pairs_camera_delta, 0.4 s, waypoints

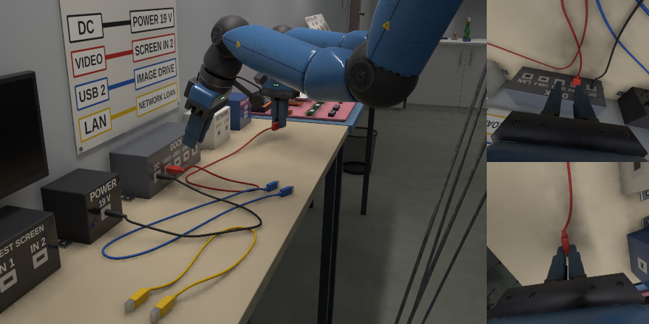R 98 -109 1384, -1 95 32, -86 -17 48, 10. L -100 -50 1019, -36 80 49, -37 36 -86, 25. Base. Camera 389, 0 -95 -33

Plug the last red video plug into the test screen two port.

R: position x=-14 y=-11 z=-50 rotation rx=-4.6 ry=-24.3 rz=+5.4 grip=-10 | L: position x=+76 y=-44 z=+59 rotation rx=+14.4 ry=+15.2 rz=-7.7 grip=-1 | base forward=+0 left=+0 turn_left=+0.0
